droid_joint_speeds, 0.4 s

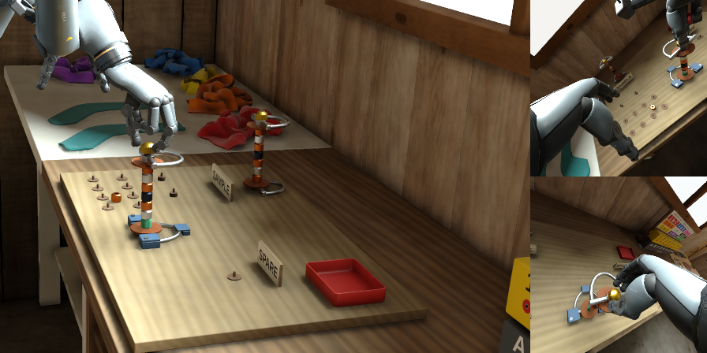R joints 134 25 -113 106 103 -76 138, 519 51 196, 0 0 -100, 71 -70 0, 29, tips 17 24 124, 26 70 124, 6 69 124, -13 40 66. L joints 14 39 16 144 52 -115 23, 441 301 240, -1 0 -100, -99 16 1, 96, tips 17 13 122, 29 -106 123, 6 -107 125, -18 -107 121. Torso joints 671. Base. Camera 116 -1359 630, 39 87 -32, 92 -39 7

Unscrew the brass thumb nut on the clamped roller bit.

[-0.19, -0.41, 0.06, -0.85, 0.75, -0.68, 0.77, 0.70, 0.000, 0.000, 0.000, 0.000, 0.000, 0.000, 0.000, 0.000, 0.000, 0.000, 0.000, 0.000, 0.00, 0.00, 0.00, 0.01, 0.00, 0.00, 0.01, 0.00, 0.000, 0.000, 0.000, 0.000, 0.000, 0.000, 0.000, 0.000, 0.000, 0.000, 0.000, 0.000, 0.000, 0.000, 0.000, 0.000]
